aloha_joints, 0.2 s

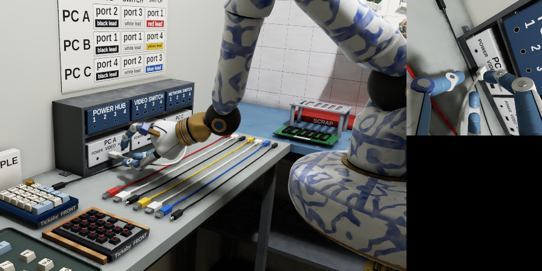R joints -43 45 -19 130 13 -51 72, 576 184 53, 86 16 -48, 40 -80 45, 33, tips 0 -25 146, 21 12 146, -21 12 147. Torso joints 510. Base. Camera -35 862 383, 50 -82 -29, -84 -54 6
[-0.753, 0.792, -0.329, 2.266, 0.221, -0.898, 1.263, 0.23, 0.000, -0.025, 0.146, 0.021, 0.012, 0.146, -0.021, 0.012, 0.147, 0.510, 0.000, 0.000, 0.000]

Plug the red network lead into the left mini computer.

[-0.610, 0.717, -0.313, 2.306, -0.212, -0.895, 1.313, 0.25, 0.000, -0.026, 0.146, 0.022, 0.013, 0.146, -0.022, 0.013, 0.147, 0.510, 0.000, 0.000, 0.000]
